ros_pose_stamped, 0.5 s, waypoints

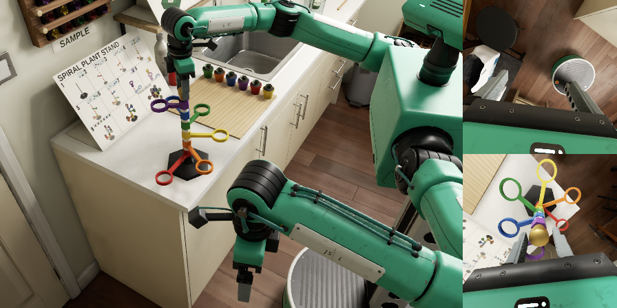R 714 -3 310, 0 0 -100, -54 84 0, 44. L 436 547 335, 0 0 -100, 0 -100 0, 110. Base. Camera 415 933 979, 11 -72 -69, -98 -18 3
right_pose: {position: {x: 0.7141, y: -0.0033, z: 0.3103}, orientation: {x: -0.281, y: 0.960, z: 0.000, w: 0.000}}
right_gripper: {position: 0.0439}
left_pose: {position: {x: 0.4356, y: 0.5467, z: 0.3348}, orientation: {x: 1.000, y: 0.001, z: -0.001, w: 0.001}}
left_gripper: {position: 0.1100}
base: {forward: 0.0000, left: 0.0000, turn_left: 0.000}

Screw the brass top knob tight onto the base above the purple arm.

right_pose: {position: {x: 0.7138, y: -0.0035, z: 0.3101}, orientation: {x: -0.279, y: 0.960, z: 0.000, w: -0.001}}
right_gripper: {position: 0.0231}
left_pose: {position: {x: 0.4358, y: 0.5466, z: 0.3348}, orientation: {x: 1.000, y: 0.001, z: 0.000, w: 0.000}}
base: {forward: 0.0000, left: 0.0001, turn_left: 0.000}
